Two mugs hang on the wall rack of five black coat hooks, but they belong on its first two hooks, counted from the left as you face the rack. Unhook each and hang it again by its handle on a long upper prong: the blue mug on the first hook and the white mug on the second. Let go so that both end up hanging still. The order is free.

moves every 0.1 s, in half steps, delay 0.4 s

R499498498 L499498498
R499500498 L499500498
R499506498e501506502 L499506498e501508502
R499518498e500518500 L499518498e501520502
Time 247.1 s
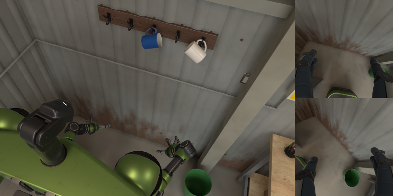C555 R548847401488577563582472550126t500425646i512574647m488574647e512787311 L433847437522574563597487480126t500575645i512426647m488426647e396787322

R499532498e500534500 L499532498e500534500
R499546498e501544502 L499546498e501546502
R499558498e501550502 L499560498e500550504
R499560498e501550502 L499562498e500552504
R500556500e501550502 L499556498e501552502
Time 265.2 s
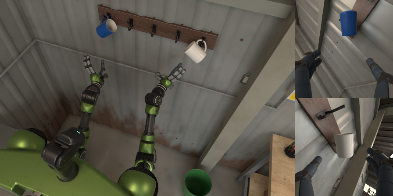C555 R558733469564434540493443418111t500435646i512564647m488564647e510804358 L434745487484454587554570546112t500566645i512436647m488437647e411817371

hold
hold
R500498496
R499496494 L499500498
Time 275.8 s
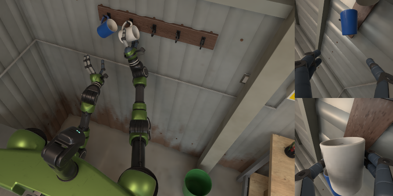C555 R483713510485449585552569551066t500460644i512543646m488543646e501767386 L434745487484454587554570546112t500566645i512436647m488437647e411817371

Rt500490500i500507500m500507500
Rt500484500i500513499m500514499
Rt500488500i500508499m500511499
Ri500504500m500504500
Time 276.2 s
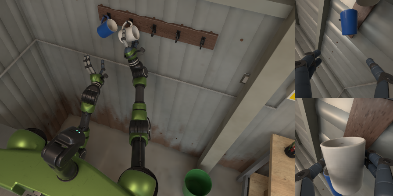C555 R483714510485449585552569551072t500457645i512546647m488547647e501768386 L434745487484454587554570546112t500566645i512436647m488437647e411817371

Rt500498500m500499500
R502504486t500493500i500507500m500505500
R506512469t500492501i500508500m500507500
R509526450
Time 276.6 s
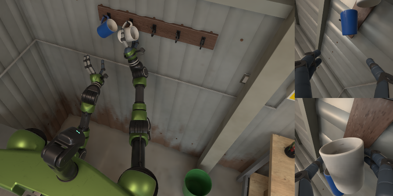C555 R483714510485449585552569551097t500443645i512556646m488558646e501768386 L434745487484454587554570546112t500566645i512436647m488437647e411817371

R513532435
R514540422
R516546412
R510550404
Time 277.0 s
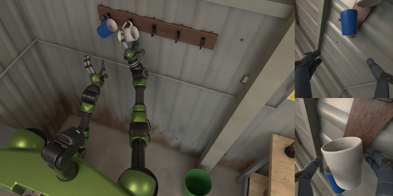C555 R483716507485450585552569550110t500436646i512563647m488563647e501774383 L434745487484454587554570546112t500566645i512436647m488437647e411817371

R502550396
R492546394
R487542396
R486536408
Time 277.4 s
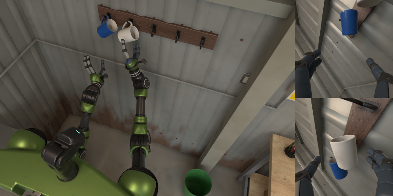C555 R485724493485450585552569550112t500435646i512564647m488564647e502791372 L434745487484454587554570546112t500566645i512436647m488437647e411817371

R489530426
R493520449
R496510471
hold
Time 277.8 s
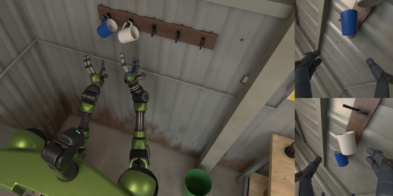C555 R484732475485450585552569550112t500435646i512564647m488564647e501806357 L434745487484454587554570546112t500566645i512436647m488437647e411817371

hold
hold
hold
hold
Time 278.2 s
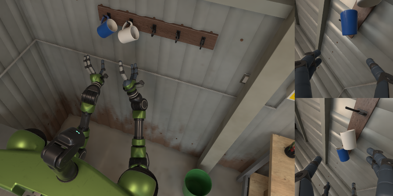C555 R483735469485449585552569550112t500435646i512564647m488564647e501810351 L434745487484454587554570546112t500566645i512436647m488437647e411817371

hold
hold
hold
hold
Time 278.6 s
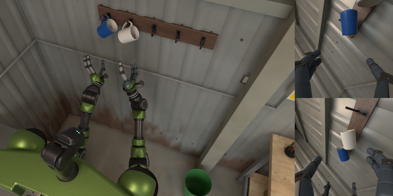C555 R483735469485449585552569551112t500435646i512564647m488564647e501810351 L434745487484454587554570546112t500566645i512436647m488437647e411817371

hold
hold
hold
